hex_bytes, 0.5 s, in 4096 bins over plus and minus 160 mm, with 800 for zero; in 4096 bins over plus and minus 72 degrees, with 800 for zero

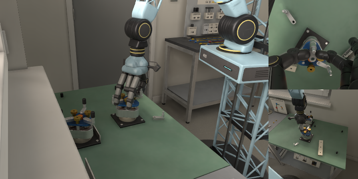R 16 430 935, -1 100 -3, -55 -3 -83, 10, tips 0 -19 157, 30 94 176, 0 15 159, -30 94 176. Base. Camera 562, 1 40 92, 100 -2 0

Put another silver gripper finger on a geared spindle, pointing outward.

7F97F787B7FA80D800FFF800800800800800800800800800800800800800800800
